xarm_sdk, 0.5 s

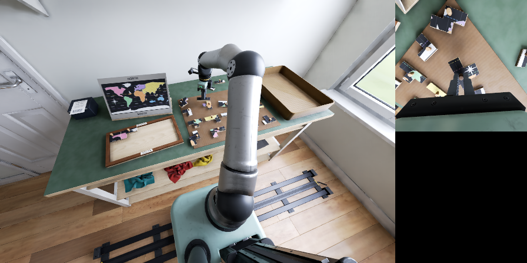R 645 -113 88, 1 0 -100, 79 -62 1, 10. Base. Camera 3 128 631, 57 -18 -80, -30 -95 0
arm.set_servo_cartesian([644.9, -113.1, 87.7, 179.5, 0.0, 52.0])
arm.set_gripper_position(80)
base.move(0.0, 0.0, 0.0)

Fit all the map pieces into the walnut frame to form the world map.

arm.set_servo_cartesian([605.7, 7.9, 91.4, 179.9, 0.0, 37.8])
arm.set_gripper_position(3)
